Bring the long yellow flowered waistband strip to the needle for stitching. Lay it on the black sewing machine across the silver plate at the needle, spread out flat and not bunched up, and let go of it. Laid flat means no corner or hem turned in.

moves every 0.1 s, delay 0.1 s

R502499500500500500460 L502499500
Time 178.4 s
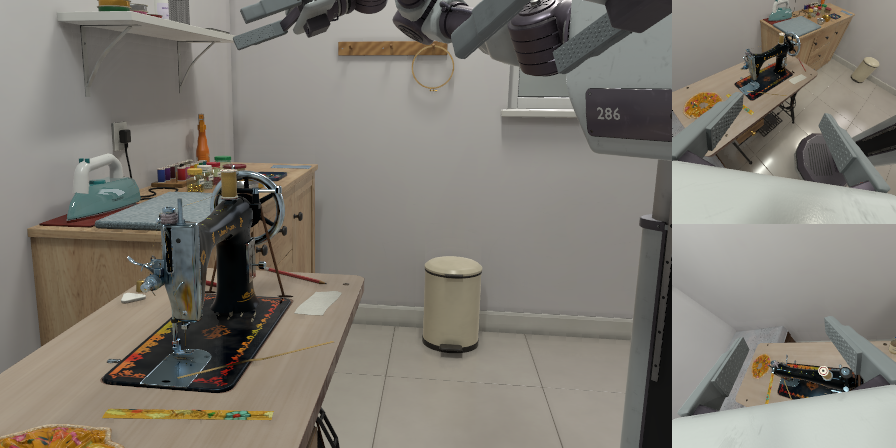C513 R463481518412534466476529592104e548466599 L538495394456549576589510545104e631477348

R503504495502498500460
R506511486504494499460
R509522474508488498460 L501500500
R511533462513483498460
R512541454515480498460
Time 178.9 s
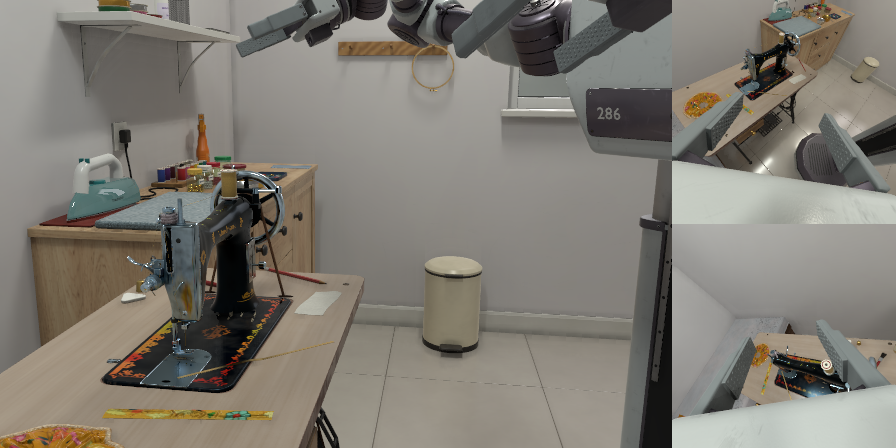C513 R466488510418539459464521591077e545468598 L538495394456549576589510545104e631477348

R511544453514479497460
R511545453514479496460
R511544455514479496462
R510545456514479496500
R509546457514480496500e465535457
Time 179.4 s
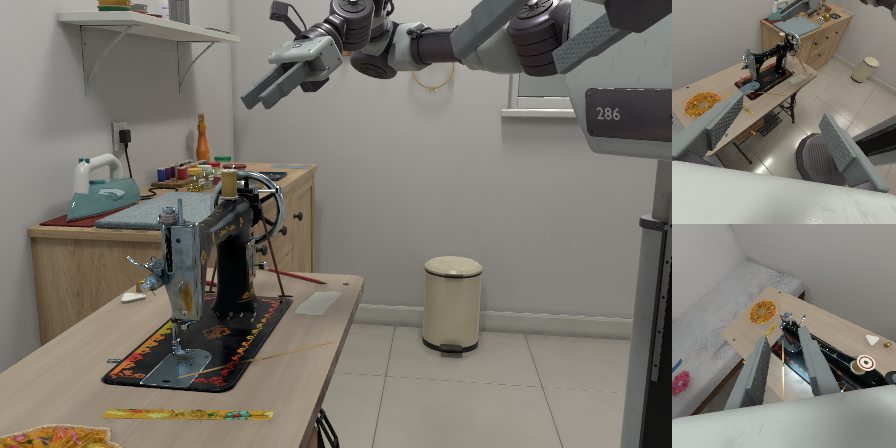C513 R471512485440557444432502574032e524484584 L538495394456549576589510545104e631477348

R509546457514481496500e468526455
R508545457513482495500e472517456
R507545459513483495500e475510455
R506545461513483495500e478510454
R506546462513483495500e480509451
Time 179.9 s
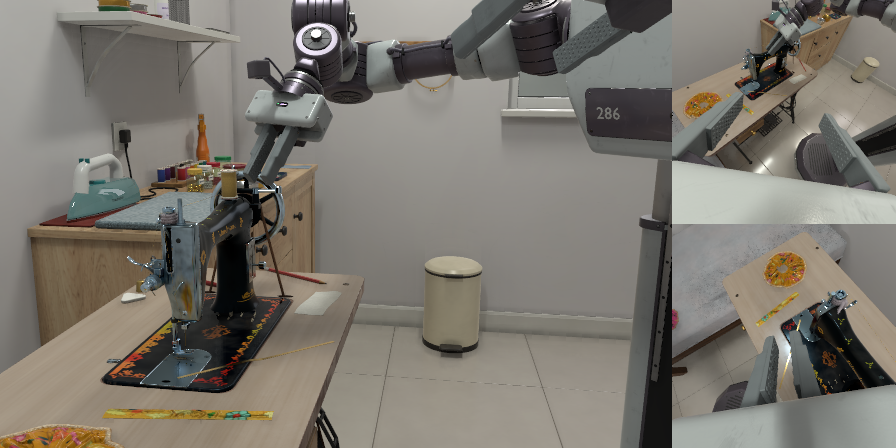C513 R474540460469577445409494542017e506497556 L538495394456549576589510545104e631477348

R505547463513484495500e483508448
R504547464513485495500e485504443
R503546465512486495500e489504440
R502547466512487496500e494508436
R501548468513487496500e499507429
